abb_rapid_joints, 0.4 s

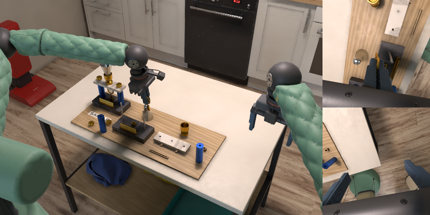R joints 123 58 -101 103 -70 102 -135, 719 -366 274, 0 0 -100, 0 -100 0, 110. L joints 123 42 -111 111 109 -77 -21, 724 136 174, 11 -6 -99, -99 -9 -11, 3. Torso joints 455. Camera -62 -562 1013, 60 48 -64, 60 -80 -3
T_ROB_R: MoveAbsJ [122.7,58.2,-101.3,102.6,-69.9,102.2,-135.1], vmax, fine, tool0;
T_ROB_R: g_MoveTo 110.0;
T_ROB_L: MoveAbsJ [123.3,41.9,-111.4,110.7,108.8,-77.4,-21.2], vmax, fine, tool0;
T_ROB_L: g_MoveTo 3.4;
Set_torso [454.5];

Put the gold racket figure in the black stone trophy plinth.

T_ROB_R: MoveAbsJ [122.6,58.1,-101.4,102.5,-70.0,102.1,-135.2], vmax, fine, tool0;
T_ROB_L: MoveAbsJ [122.9,49.5,-113.3,119.1,103.1,-75.0,-19.7], vmax, fine, tool0;
T_ROB_L: g_MoveTo 0.0;
